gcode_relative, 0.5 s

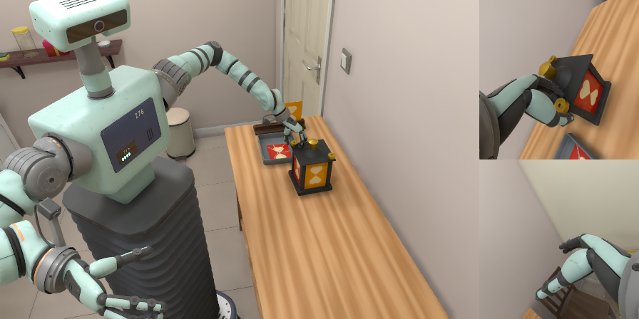R 447 -341 581, 61 74 -27, 77 -63 0, 81, tips 13 -10 103, 18 89 104, 3 90 105. L 309 540 173, -1 0 -100, -98 -18 1, 34, tips 13 -16 104, 20 -62 105, 6 -63 105. Base. Camera 709 -502 1008, -41 65 -63, 87 49 -6

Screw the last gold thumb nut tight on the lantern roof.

T1 G91 G1 X-1.0 Y0.1 Z0.3
T2 G91 G1 X-0.3 Y1.8 Z0.8 A0.0 B-0.6 C50.4 S33.9
